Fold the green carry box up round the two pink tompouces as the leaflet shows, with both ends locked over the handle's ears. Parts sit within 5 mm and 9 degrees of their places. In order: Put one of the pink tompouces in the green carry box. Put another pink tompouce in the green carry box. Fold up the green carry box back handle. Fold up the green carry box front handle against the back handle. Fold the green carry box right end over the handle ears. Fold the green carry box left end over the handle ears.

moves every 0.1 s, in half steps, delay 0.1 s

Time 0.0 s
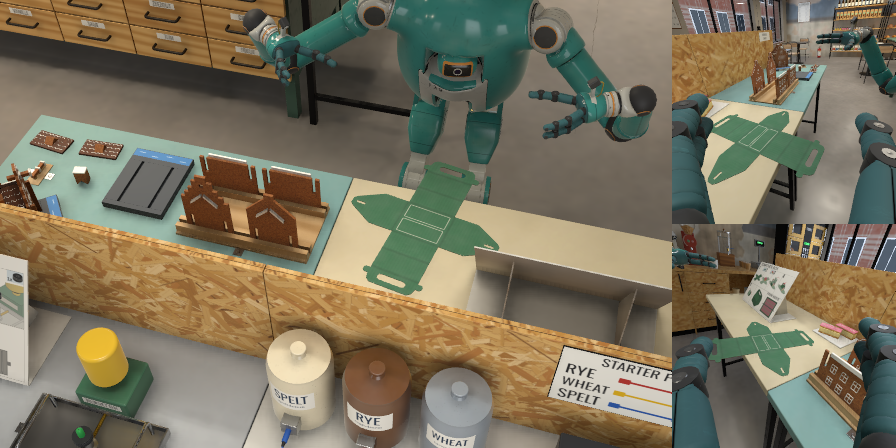C549 R470829669561508421423482439126t500425646i512574647m488574647e450885756 L610829626400506494495510599126t500575645i512426647m488426647e681885673

hold
R501492501 L500492500
R500476503499500501500e501480499 L500476503499500501500e501478501
R501456504497500500500e504462499 L501456504497500500500e499458504
R501442504497500500500e503448500 L501442504497500500500e499444504
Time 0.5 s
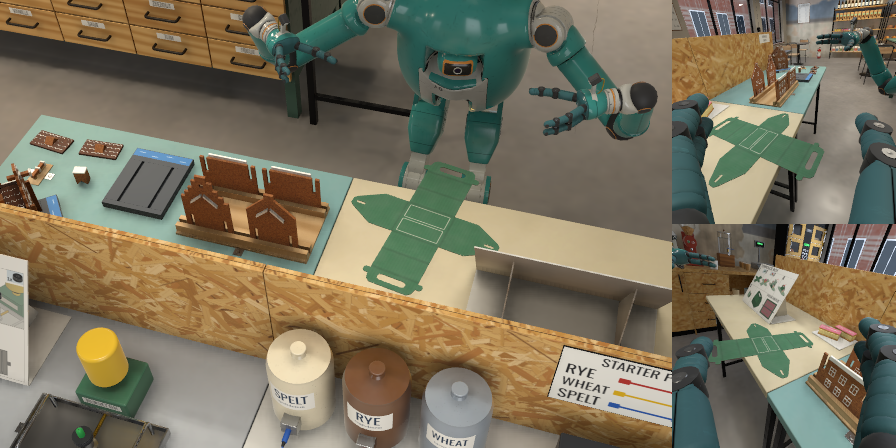C549 R471823670561507421423481439126t500425646i512574647m488574647e450880755 L610824626400506494495511599126t500575645i512426647m488426647e681880673

R500444503e501446501 L501444501e500444506
R499450501e504448504 L501450501e499448510
R500458500e507450507 L501456501500500500500e499448513
R499466499e509454511 L499464499e500452517
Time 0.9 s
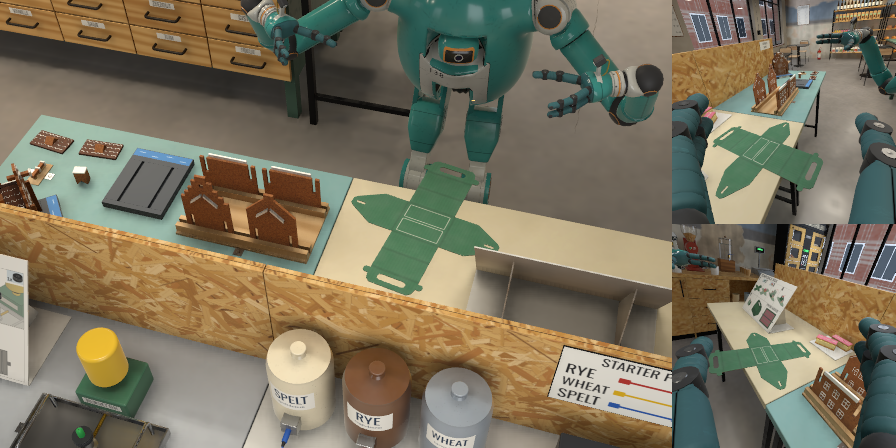C549 R471811671561506421423481439126t500425646i512574647m488574647e451869756 L610812627400506494495511599126t500575645i512426647m488426647e681868674

R499478496e513460516 L499480496501500499500e499458521
R499500493504500499500e513474516 L499500493504500499500e497474523
R499510493 L499510493e500492514
L499510496
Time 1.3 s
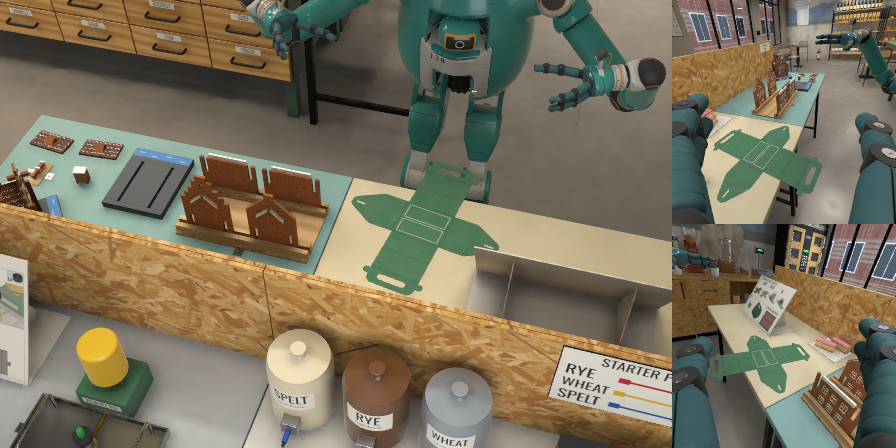C549 R471810669561507421423483439126t500425646i512574647m488574647e453863759 L610811626400506494495510599126t500575645i512426647m488426647e680862678

hold
R500492503
hold
hold
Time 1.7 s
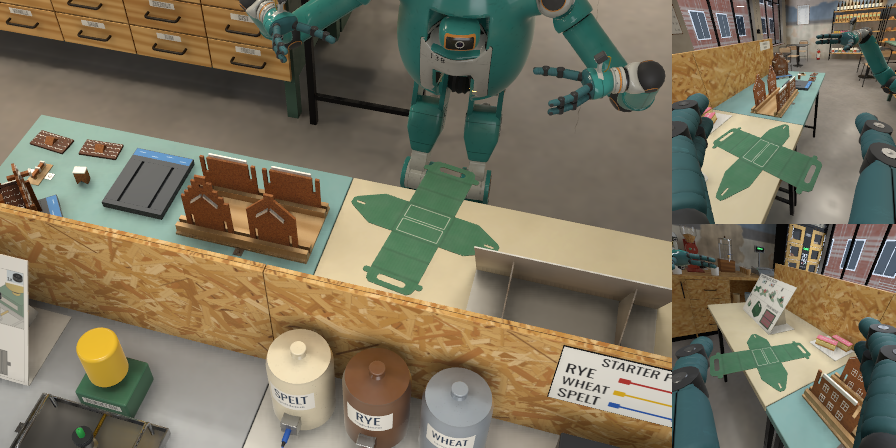C549 R470810669561507421423483439126t500425646i512574647m488574647e453863759 L610811626400506494495510599126t500575645i512426647m488426647e681862678

L500494503504500501500
L499490504508500506500
L496486507513500507500
L496480510518502510500e508496503
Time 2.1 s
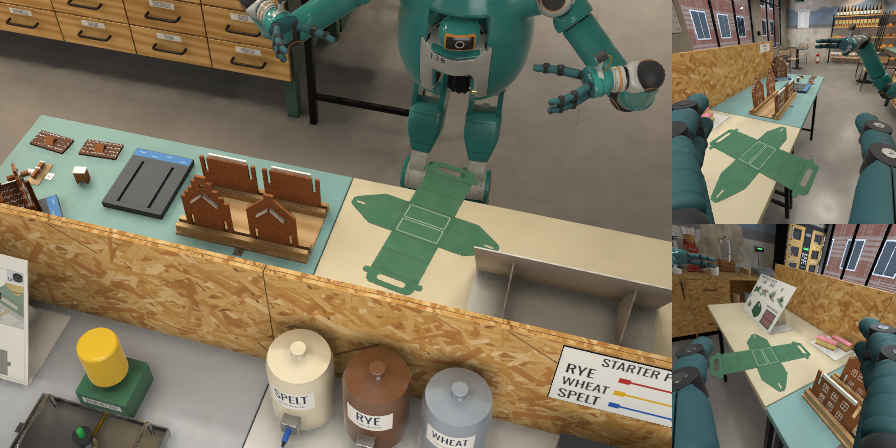C549 R470810669561507421423482439126t500425646i512574647m488574647e453863759 L610809626400504494495504600126t500575645i512426647m488426647e681863678

L496476513524504513500e513492504
L496472513528504514500e511494506
L496468513534506517500e510494504
L494464514541506518500e511494506
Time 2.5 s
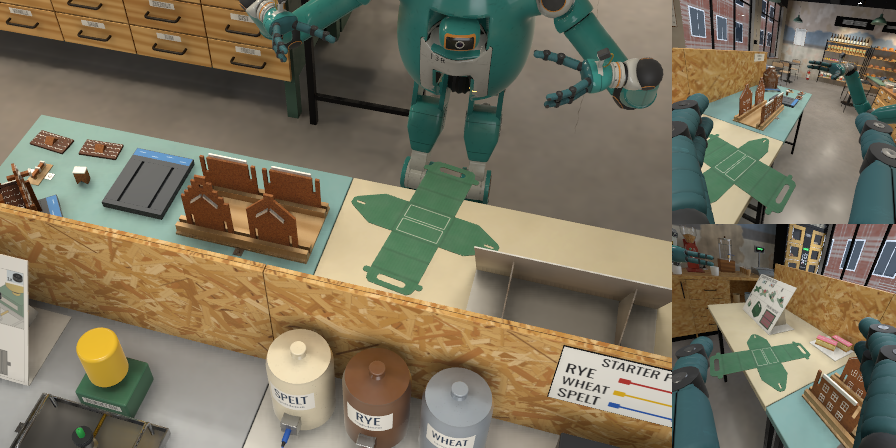C549 R470810669561507421423482439126t500425646i512574647m488574647e453863759 L609803629400494498499482598126t500575645i512426647m488426647e683861679

L496460516548508520500e513494507
L497456517551512523500e514492508
L499456516558514524500e516492510
L501454513564516524500e516492510
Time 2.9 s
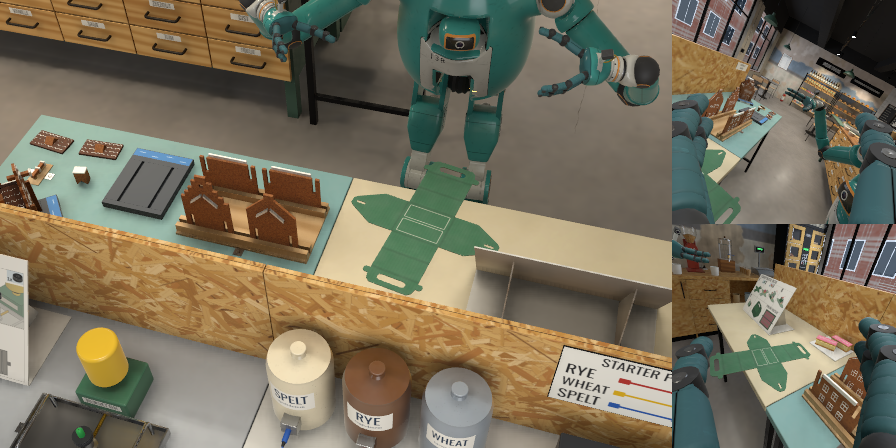C549 R470810669561507421423482439126t500425646i512574647m488574647e453863759 L608794632402479500512447584126t500575645i512426647m488426647e686859681

L503452511568518525500e516490510
L504452507572522527500e517490511
L506456503578526527500
L507458496583528527500
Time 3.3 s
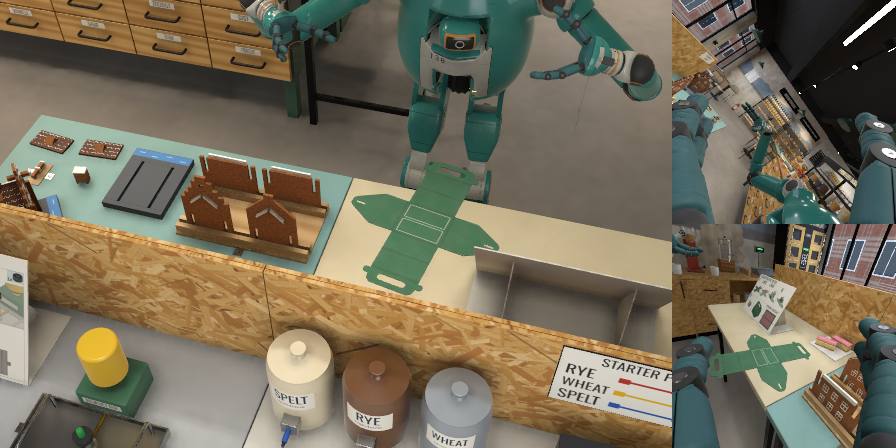C549 R470810669561507421423482439126t500425646i512574647m488574647e453863759 L609783634408460499536417542126t500575645i512426647m488426647e690857683

L508460492588532528500
L510466484591534528500
L508474477593536528500
L508482472595536530500
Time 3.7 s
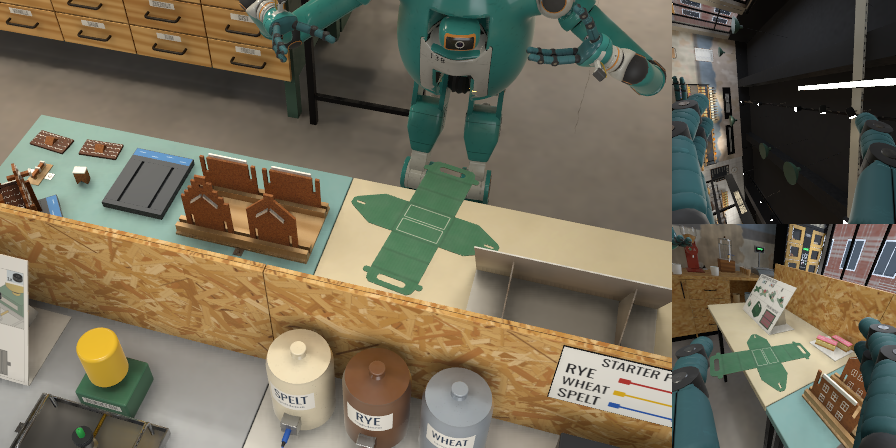C549 R470810669561507421423482439126t500425646i512574647m488574647e453863759 L611776630417445489555421473126t500575645i512426647m488426647e694853685

L508490466598536532500
L506500460599538534500
L506512455600538535500
L503522452600536535500
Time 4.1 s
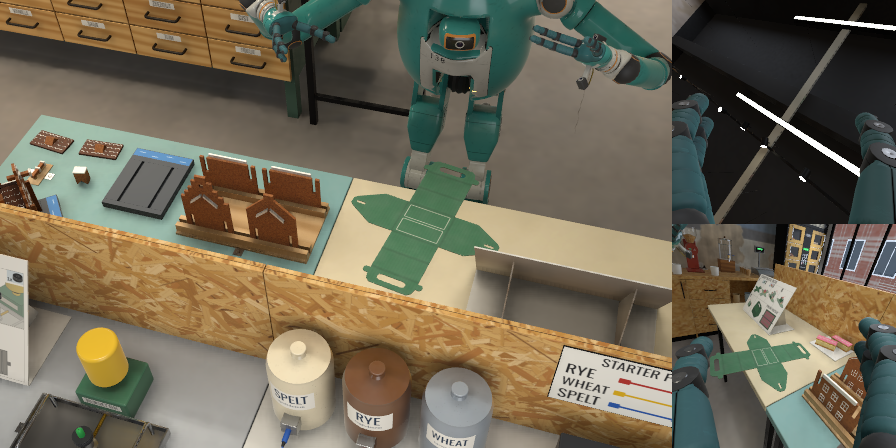C549 R470810669561507421423482439126t500425646i512574647m488574647e453863759 L613775621426441468552478418126t500575645i512426647m488426647e698849688

L500534452600534535500
L497546455599530537500
L497556458599526537500
L497566460598524538500e514482511
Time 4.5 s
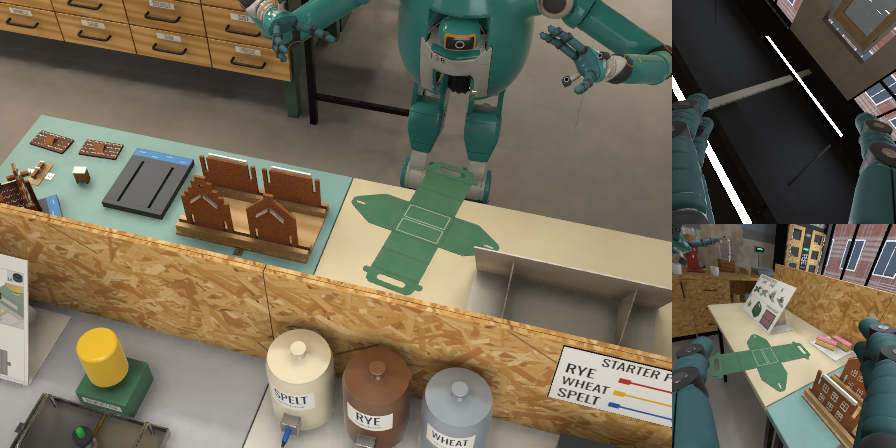C549 R470810669561507421423482439126t500425646i512574647m488574647e453863759 L613787610431457442524562425126t500575645i512426647m488426647e701845690

L497572466595520538500
L496578473593514537500
L494584480591510534500e513480507
L496586487586504532500e513478507
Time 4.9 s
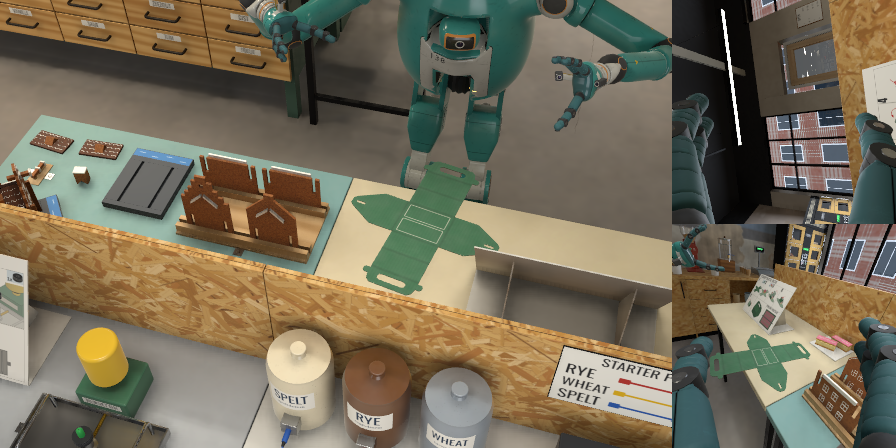C549 R470810669561507421423482439126t500425646i512574647m488574647e453863759 L612803604433479429498596474126t500575645i512426647m488426647e704842692

L497586494582500531500e510482507
L499584501576498528500e510480507
L500584508571496525500e510480507
L501578513565492523500e508482506
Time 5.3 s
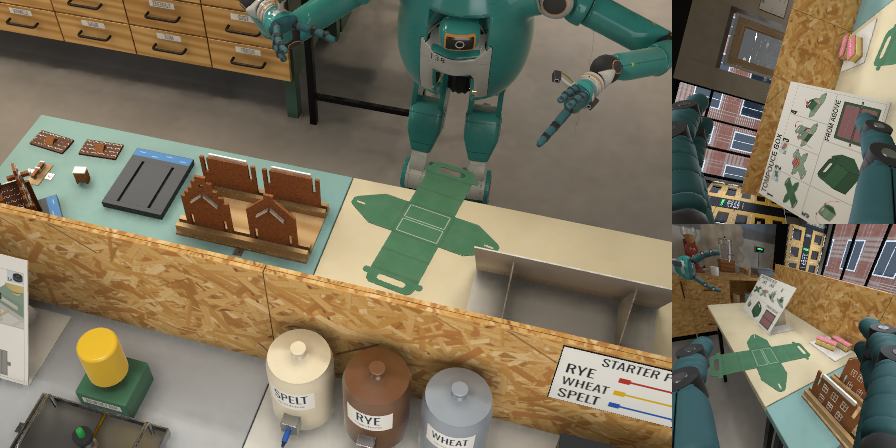C549 R470810669561507421423483439126t500425646i512574647m488574647e453863759 L612822604435508424477593529126t500575645i512426647m488426647e706838694

L501570516559490520500e507484504
L501562518554490517500e506484503
L503556520548490514500e506486503
L504548518540492511500e503488503
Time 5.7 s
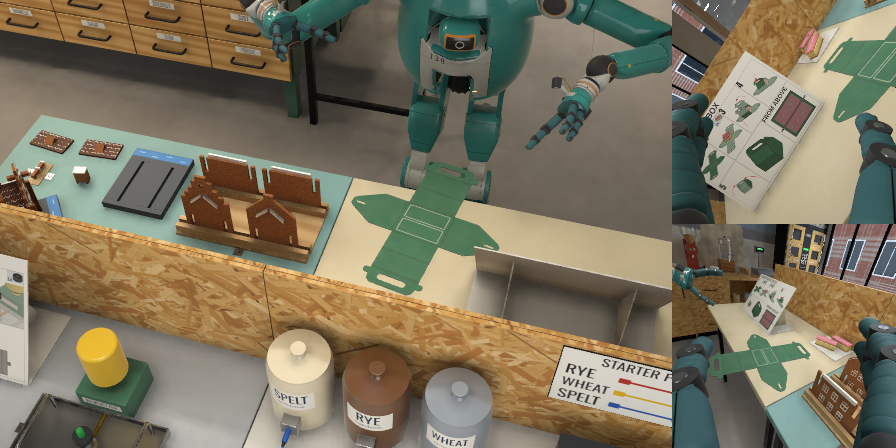C549 R470810669561507421423482439126t500425646i512574647m488574647e453863759 L612836608438529427462570560126t500575645i512426647m488426647e707835695

L504540516534492508500e501492501
L503530514525492506500e503490500
L501524513518494504500e501494501
L501516507513496501500
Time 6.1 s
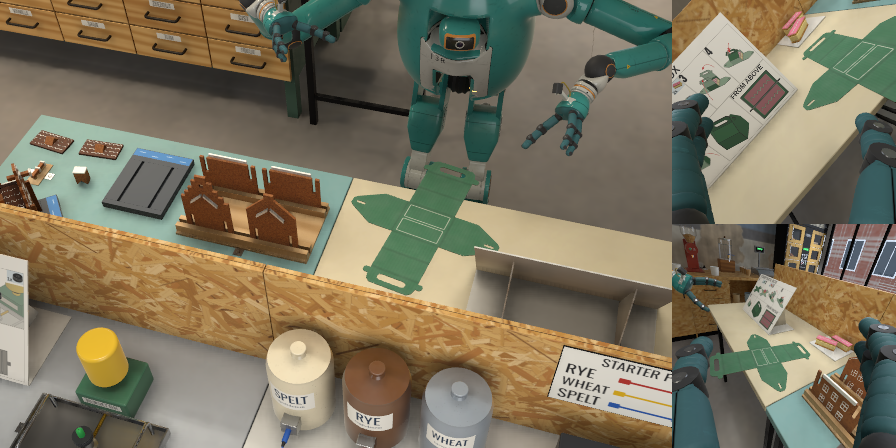C549 R470810669561507421423483439126t500425646i512574647m488574647e453864759 L613844612441541431455554571126t500575645i512426647m488426647e707834695

L500504503
L500504500503500500500
hold
hold
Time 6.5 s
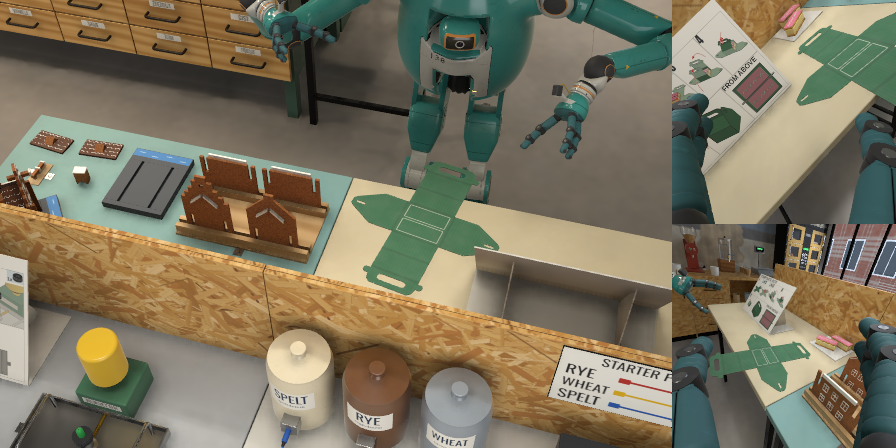C549 R470810669561507421423482439126t500425646i512574647m488574647e453863759 L613845612441542431454552572126t500575645i512426647m488426647e707833695

hold
L500500500
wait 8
B503500500
B512499501
B526497502
B539495503
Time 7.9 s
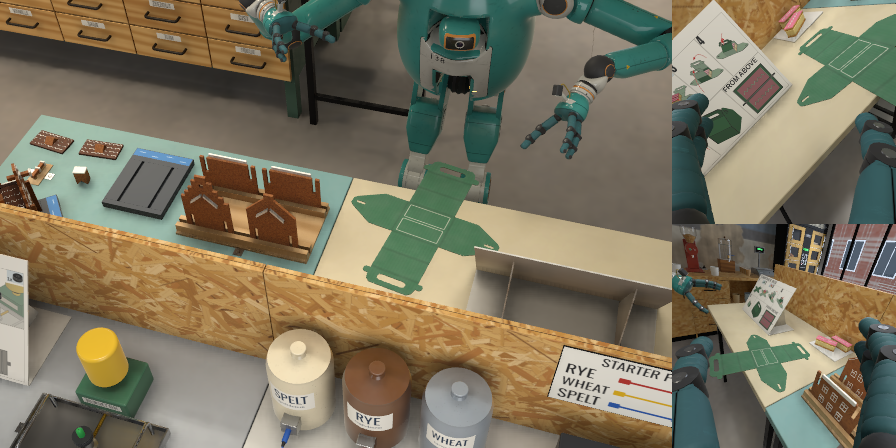C549 R470809667561507421423482439126t500425646i512574647m488574647e451863754 L613844610441542431454552572126t500575645i512426647m488426647e706833691

B550494503
B558494504
B562493505
B562493505
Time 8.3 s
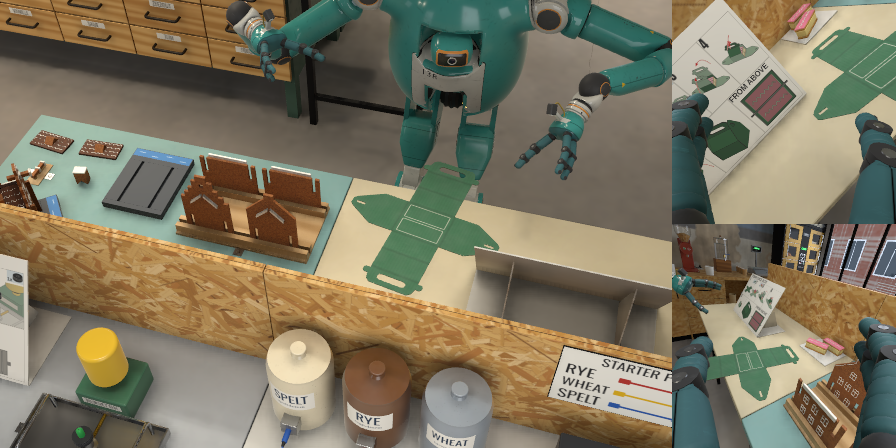C549 R462810645562507422424482438126t500425646i512574647m488574647e442863730 L605845589442542431453552571126t500575645i512426647m488426647e697834670

B559493504
B554494504
B545495503
B534496502
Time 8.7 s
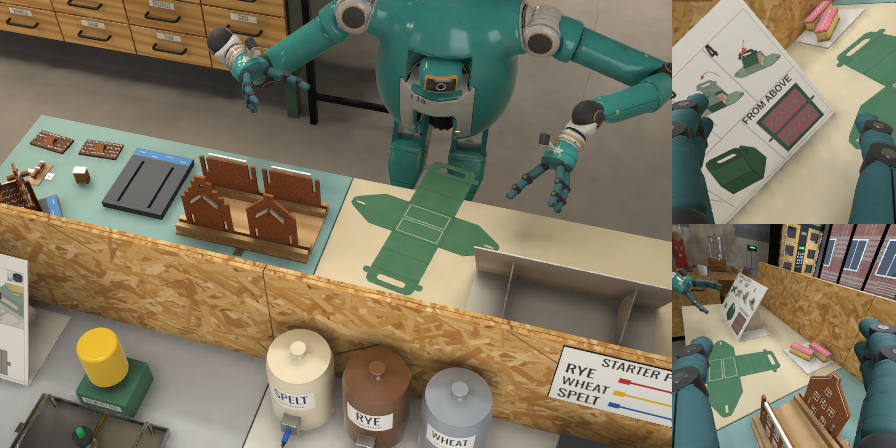C549 R453810619563507423424483437126t500425646i512574647m488574647e433863707 L597845566443543430452552571126t500575645i512426647m488426647e689833650

B521498501
hold
hold
hold
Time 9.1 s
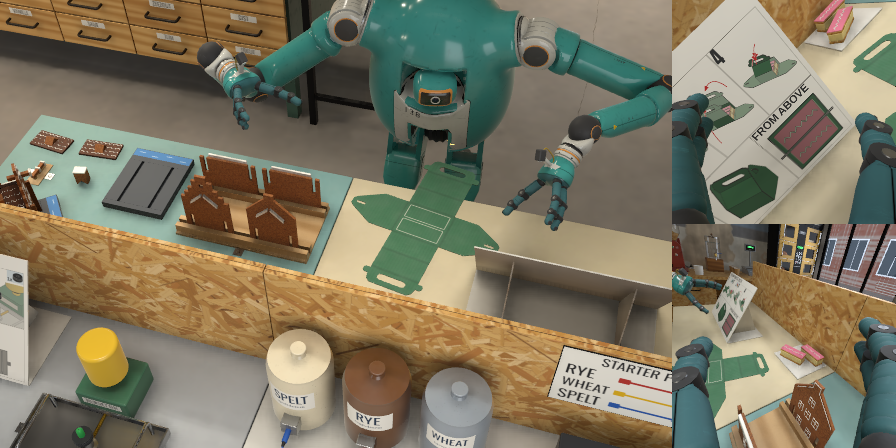C549 R451810612563507423425483437126t500425646i512574647m488574647e431863701 L595845558443543430452552571126t500575645i512426647m488426647e687833645

hold
hold
hold
hold
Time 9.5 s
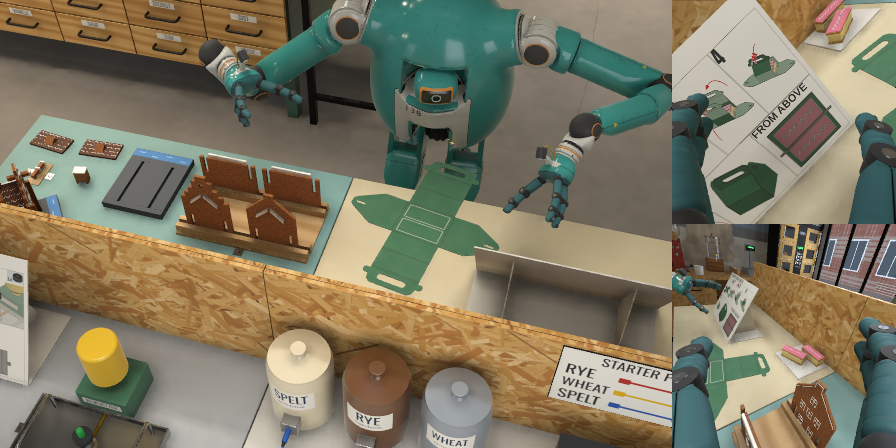C549 R451810613563507423425482437126t500425646i512574647m488574647e431863702 L595845559443543430452552571126t500575645i512426647m488426647e687833645

hold
hold
R500500497
R504504490503504500500
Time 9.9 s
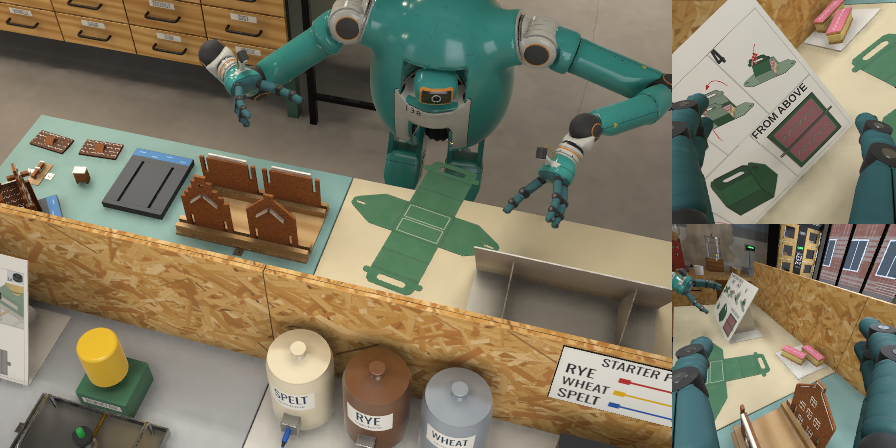C549 R451810613563507423425482437126t500425646i512574647m488574647e431863701 L595845559443542430452552571126t500575645i512426647m488426647e687833645

R511508480504508499500
R520514463508514500500
R527520445511518500500
R534526429516524499500
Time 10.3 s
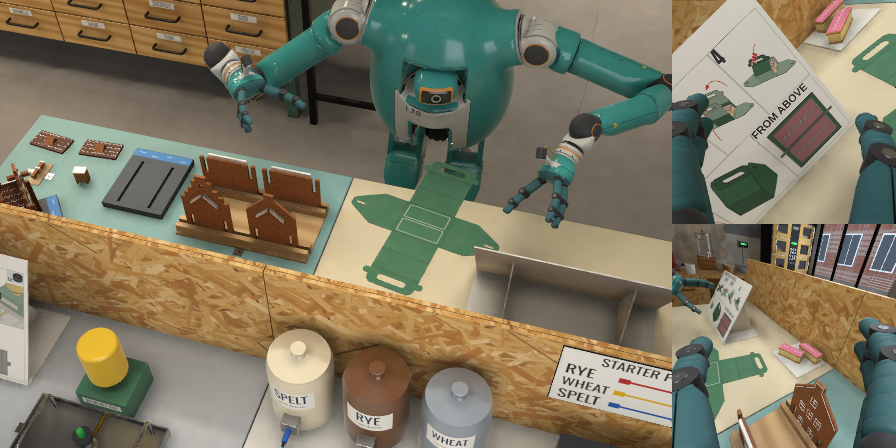C549 R454812607557511419420485442126t500425646i512574647m488574647e430862700 L595845559443542430452552571126t500575645i512426647m488426647e687833645

R539530421517528497500
R542530418518530499500e491478458
R541532416518530499500e497480441
R539532415518532499500e504482425
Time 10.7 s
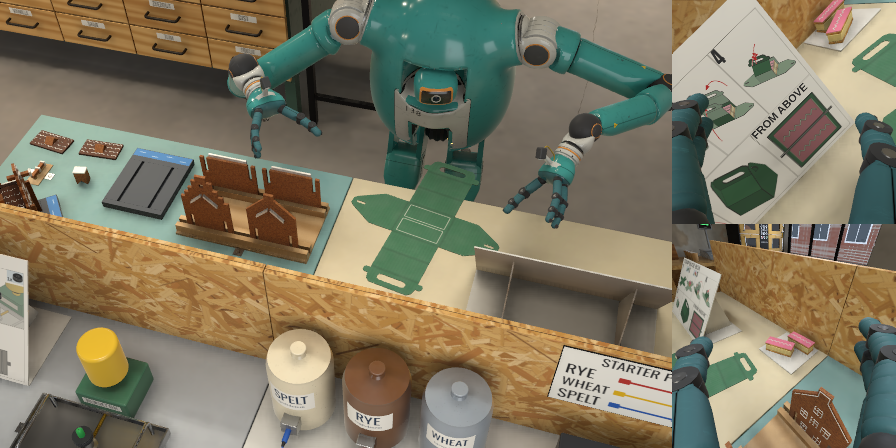C549 R462819589540522411410493457126t500425646i512574647m488574647e429858692 L595845559443542430452552571126t500575645i512426647m488426647e687833645

R541532414518532499500e515486411
R541530414518530499500e528490401
R539532415520530497500
R537538415518530499500
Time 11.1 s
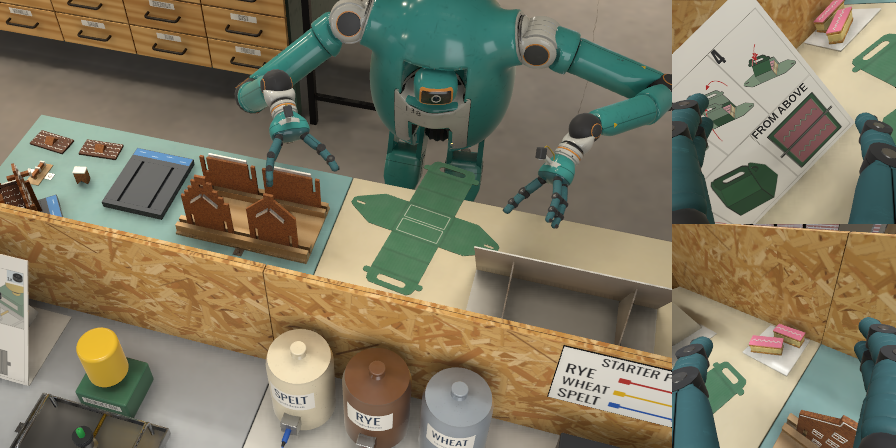C549 R470826571520534408403498478126t500425646i512574647m488574647e434855672 L595845559443542430452552571126t500575645i512426647m488426647e687833645

R532542417516526499500
R525550421514522497500
R521556422513520499500
R518560422511520500500
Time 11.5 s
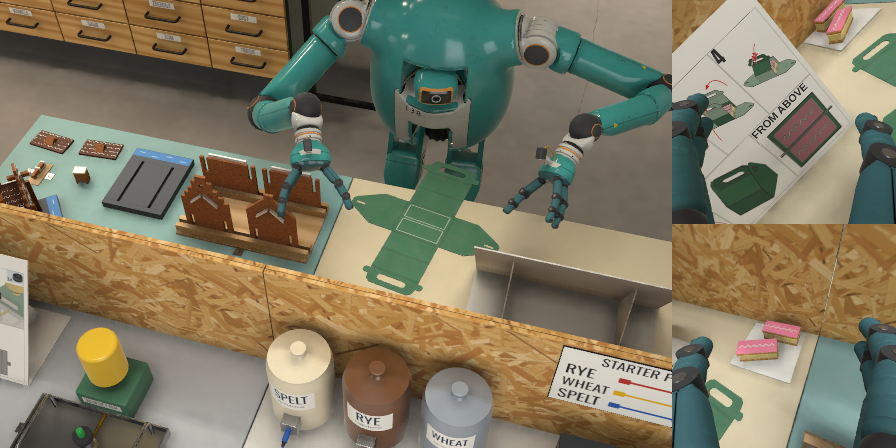C549 R476836554504544410400501496126t500425646i512574647m488574647e445855656 L595845559443542430452552571126t500575645i512426647m488426647e687833645

R517562424511518500500e558506448
R515562425511518500500e558500450
R517564424510516499500e541478450
R517562424510516499500e527454450
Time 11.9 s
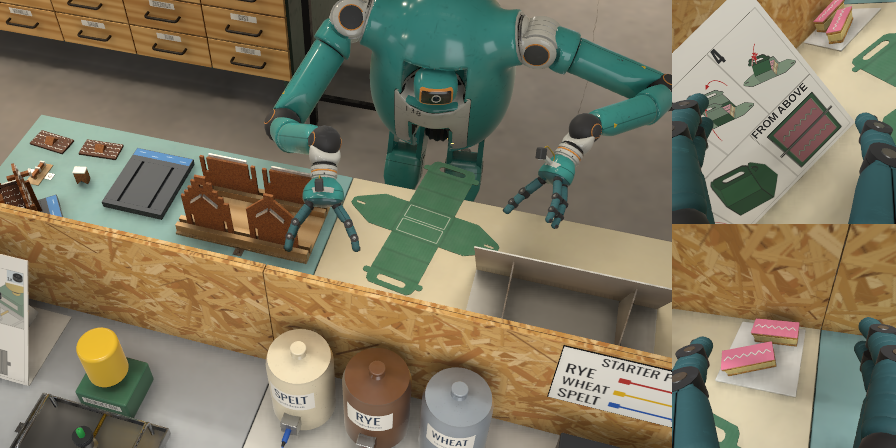C549 R480849537493552415400501509126t500425646i512574647m488574647e456853645 L595845559443542430452552571126t500575645i512426647m488426647e687833645

R514566424511516497500e528444449
R514562424510516499500e540440446
R513564425508514500500e551442446
R513558434507510499500e559448452
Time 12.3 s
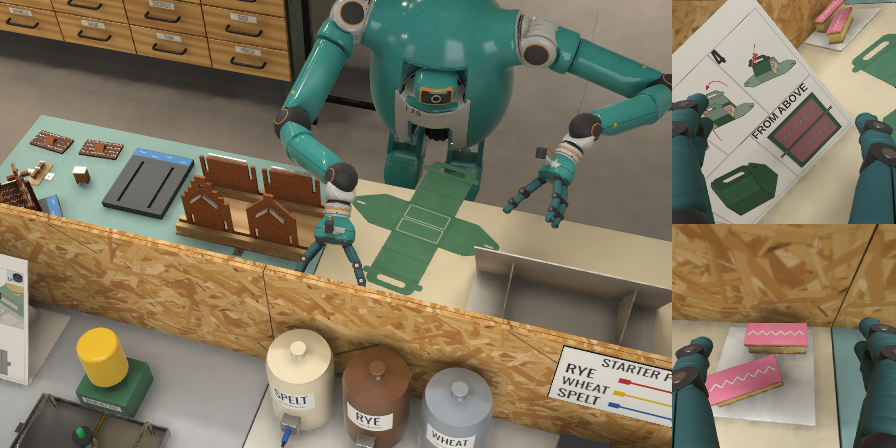C549 R483863521483558420402500521126t500425646i512574647m488574647e464841633 L595845559443542430452552571126t500575645i512426647m488426647e687834645

R510546442504506499500e564456459
R507532459503504497500e555468470
R504524476e541482482
R500510489501502499500e521490490
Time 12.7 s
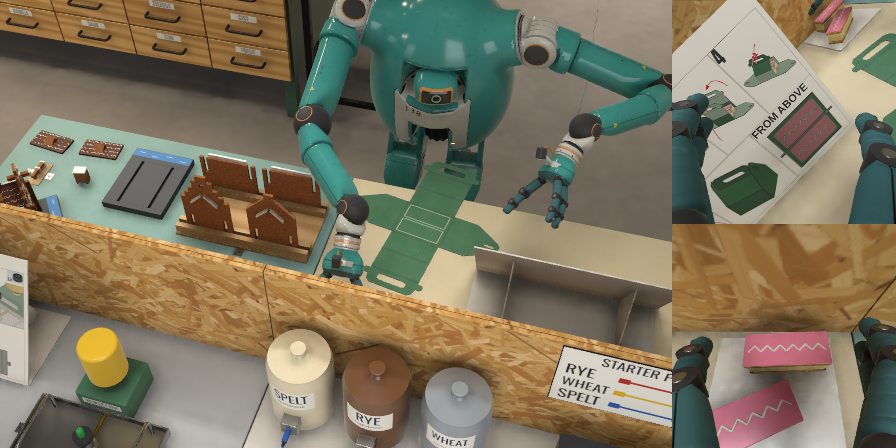C549 R485872510480560423403500525126t500425646i512574647m488574647e476834627 L595845559443542430452552571126t500575645i512426647m488426647e687833645

hold
R500502500500500500500
hold
R500502500t500504500i500496500m500496500
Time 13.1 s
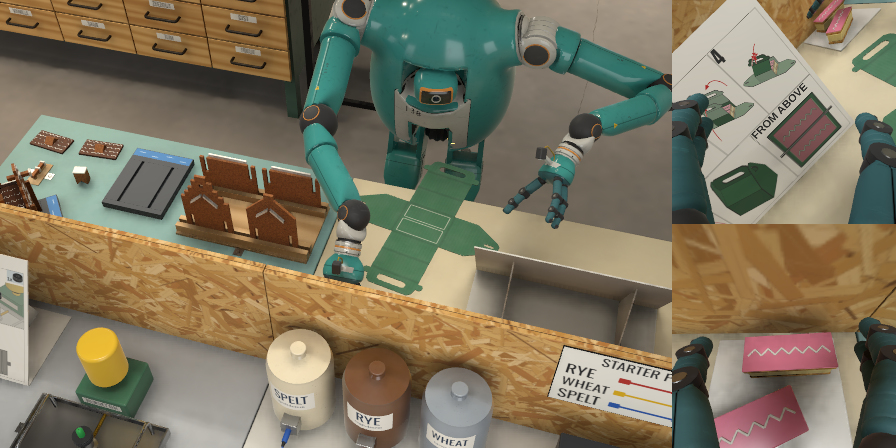C549 R485873509480560423403500526126t500425646i512574647m488574647e476834626 L595845559443542430452552571126t500575645i512426647m488426647e687833645

R500506500t500506502i500496501m500496501
R500510500t500503500i500497500m500497500
R500512500t500506502i500495501m500495501e499496499
R497512500t500514503i500489503m500489503e497492500
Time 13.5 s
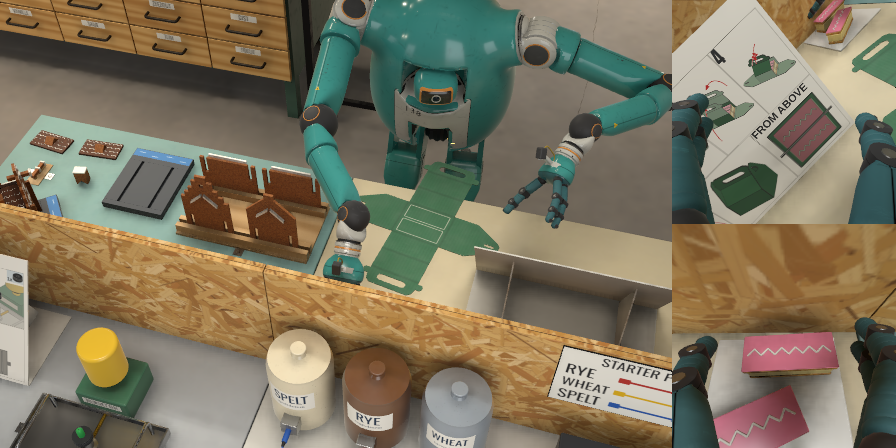C549 R485874509480560423403500526123t500430646i512570647m488570647e477834626 L595845559443542430452552571126t500575645i512426647m488426647e687833645

R496510499t500501500i500499500m500499500
R497510500500498500500t500495498i500504499m500504499
R500512500
R499512499
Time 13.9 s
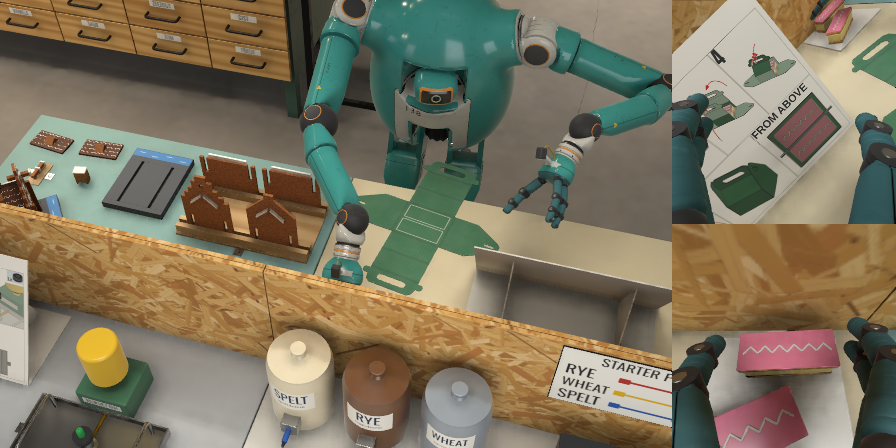C549 R484877509480560423403500525118t500432647i512567648m488567648e477834626 L595845559443542430452552571126t500575645i512426647m488426647e687833645

R499512499
R497512500
R499510501
R500510500
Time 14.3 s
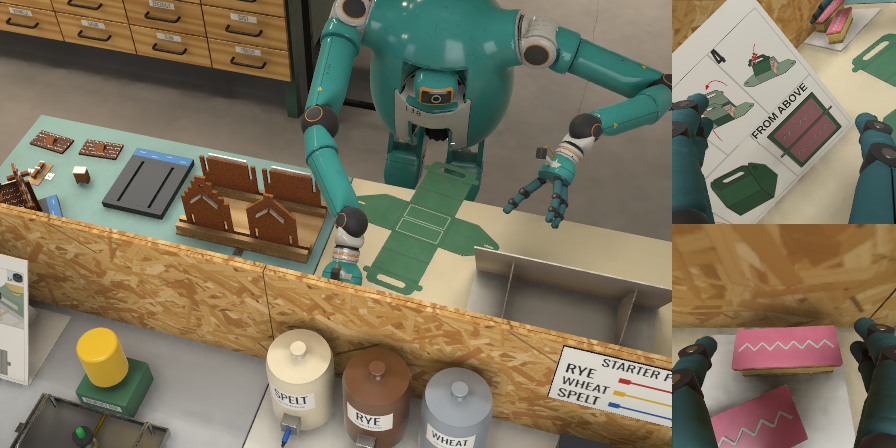C549 R484879509480560423403500525124t500429646i512570647m488570647e477835626 L595845559443542430452552571126t500575645i512426647m488426647e687833645

R501512499
R500512497
R499512499
R500510500e500496500
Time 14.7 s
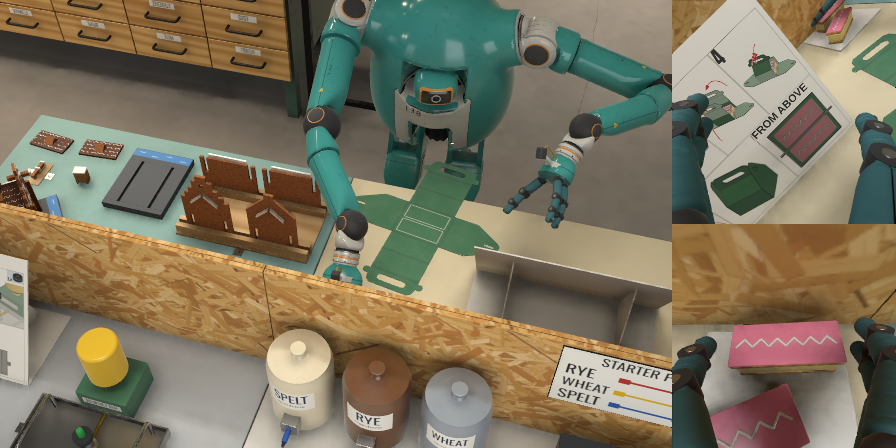C549 R484881509480560423403500525124t500429646i512570647m488570647e479835626 L595845559443542430452552571126t500575645i512426647m488426647e687833645

R500512500e501496499
R499510499e504500499
R500512500e506504500
R500510500e507504501
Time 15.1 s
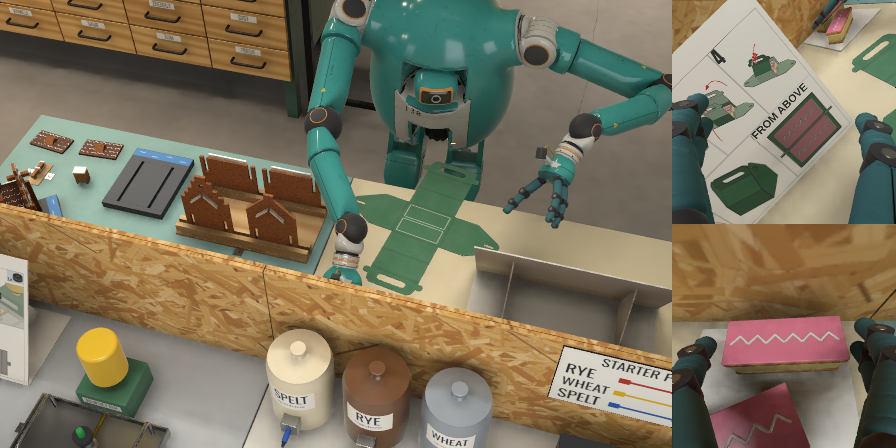C549 R484884509480560423403500525124t500429646i512570647m488570647e480835626 L595845559443542430452552571126t500575645i512426647m488426647e687833645

R500510500e508504500
R500512500e508504500
R499514499
R499512499
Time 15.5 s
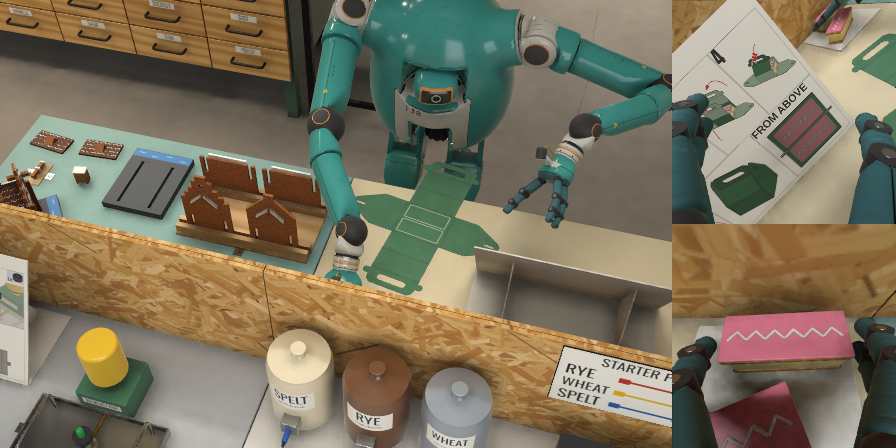C549 R484886509480560423403500525124t500429646i512570647m488570647e482836626 L595845559443542430452552571126t500575645i512426647m488426647e687833645

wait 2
R500500500
hold
Rt500505500i500497500m500497500
Rt500506500
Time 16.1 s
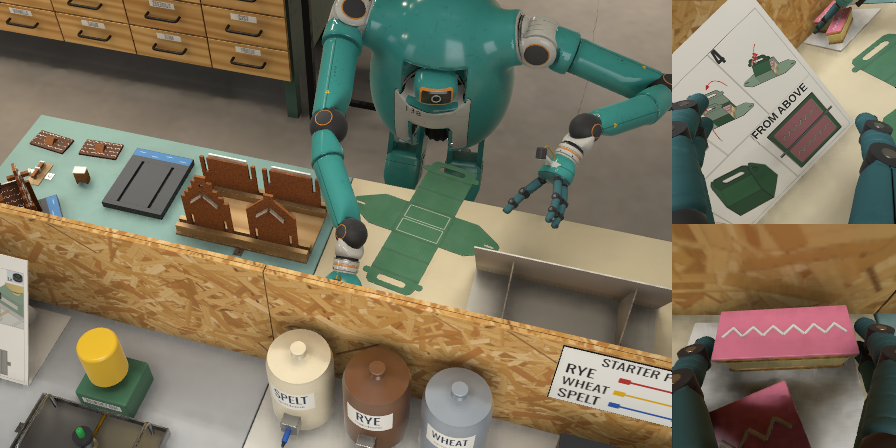C549 R484887509480560423403500525116t500434646i512567647m488567647e483836626 L595845559443542430452552571126t500575645i512426647m488426647e687833645

Ri500496500m500496500
Rt500503499i500497499m500497499
Ri500497499m500497499
Rt500502500i500497500m500497500
Rt500502500i500495500m500495500
Rt500503500i500495500m500495500
Rt500503500
Rt500499500i500501500m500501500
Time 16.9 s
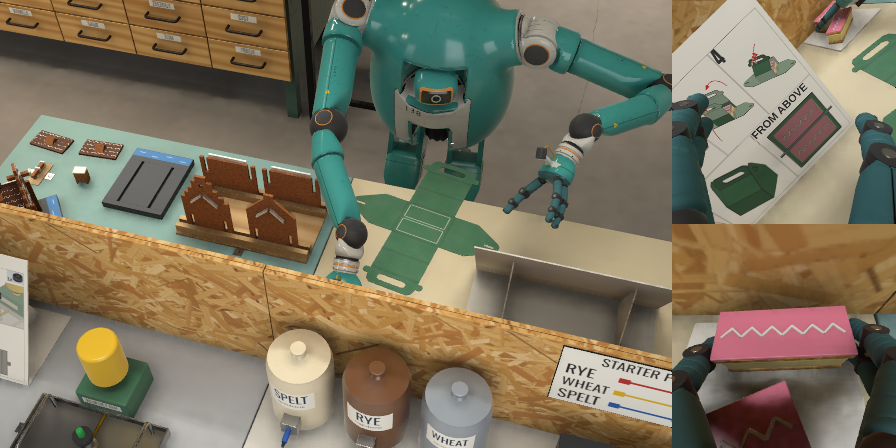C549 R484887509480560423403500525106t500437645i512560647m488560647e483836626 L595845559443542430452552571126t500575645i512426647m488426647e687833645

Rt500502501i500498500m500498500
hold
R500498500t500504501i500496501m500496501
R500492500t500504501
R500482500
R499464499i500497500m500497500
R501446499
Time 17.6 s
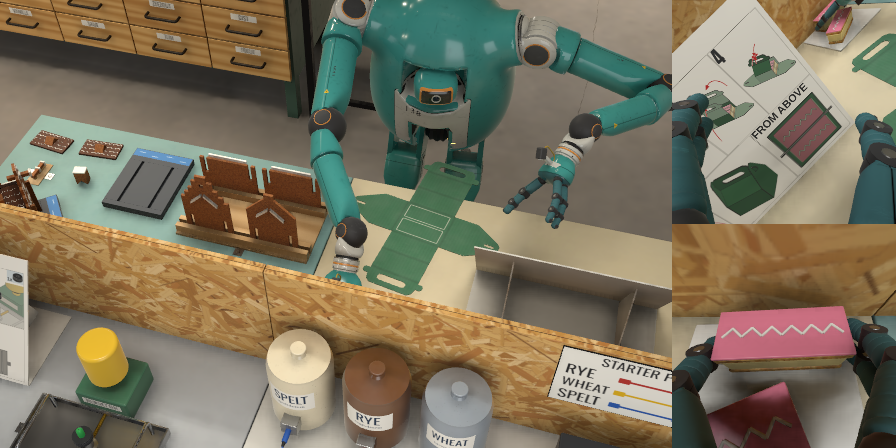C549 R484885508480560423403500525104t500438646i512559647m488559647e480835626 L595845559443542430452552571126t500575645i512426647m488426647e687833645

R504432504
R510428513
R521442530500502500500
R533460547500504500500
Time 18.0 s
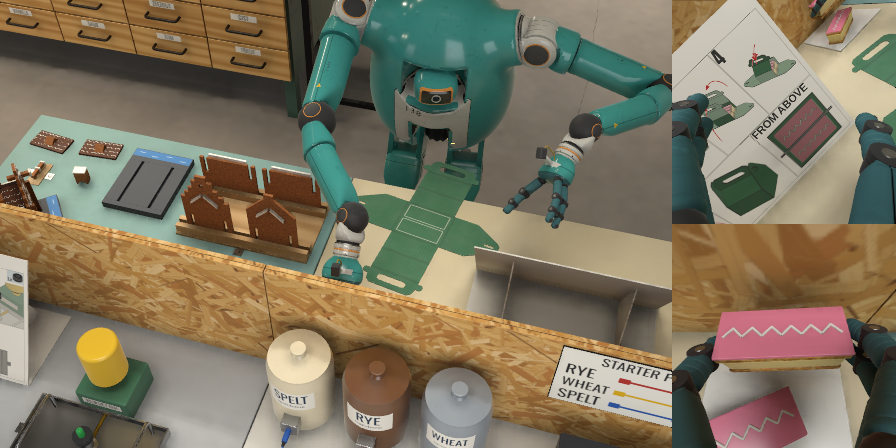C549 R485871510480560423403500525102t500439646i512558647m488559647e472829627 L595845559443542430452552571126t500575645i512426647m488426647e687833645

R543482565500506500500
R550496578500506500500
R554504582500506500500
R555504583500506500500
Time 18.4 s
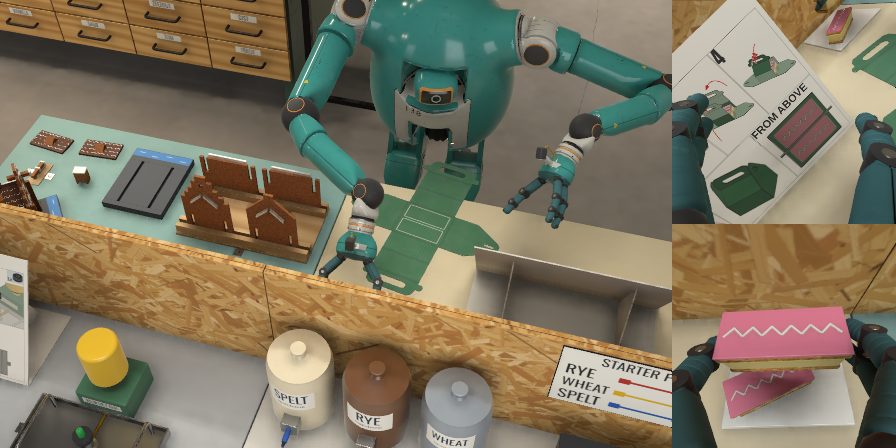C549 R495867525477560423404500529102t500439646i512558647m488558647e463831631 L595845559443542430452552571126t500575645i512426647m488426647e687833645

R555504583501506499500e487496504
R557506585501506499500t500503500i500497500m500497500e494488500
R555504583501508501500e503478494
R558506583503508500500e510482490
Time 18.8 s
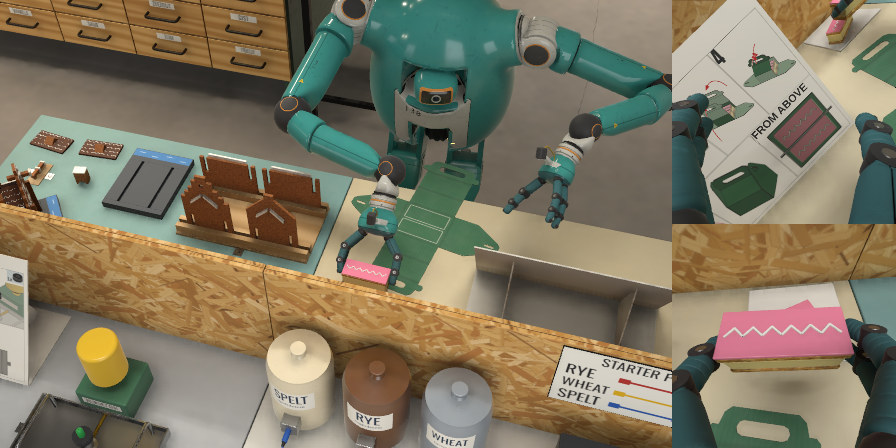C549 R508868545473559424406500534101t500440646i512558647m488558646e461830632 L595845559443542430452552571126t500575645i512426647m488426647e687833645

R558506583501506499500e517474486
R558510583501506499500e524460482
R555510581500506500500e535448476
R557518582503506500500t500503500i500497500m500496500e547450473
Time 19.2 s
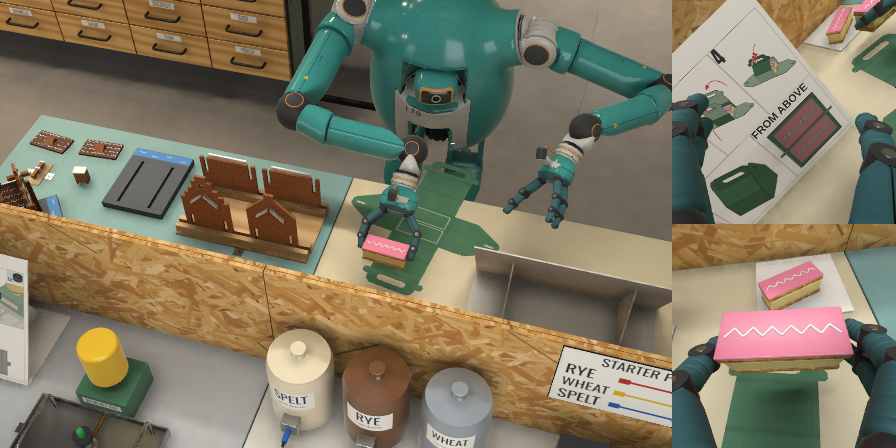C549 R518869561470559425407501537100t500440646i512557646m488557646e466822628 L595845559443542430452552571126t500575645i512426647m488426647e687833645

R555526581503508500500e558456473
R554530579503508500500e569460476
R554534579503506500500e579464477
R552534578501506501500e586468481
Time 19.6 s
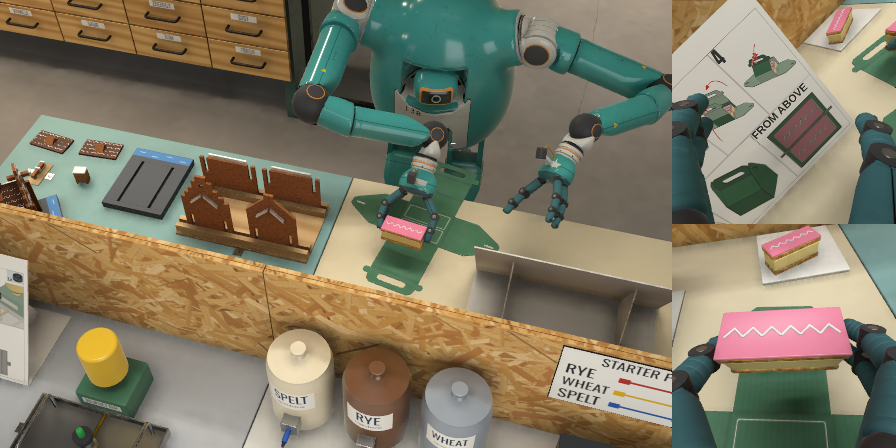C549 R529874578467560427409500542098t500440645i512556646m488556646e480813623 L595845559443542430452552571126t500575645i512426647m488426647e687833645

R547532572501506501500e585474486
R540524559500506500500e578478493
R528518542501504499500t500504501i500496501m500497501e557486497
R518510527e535490499
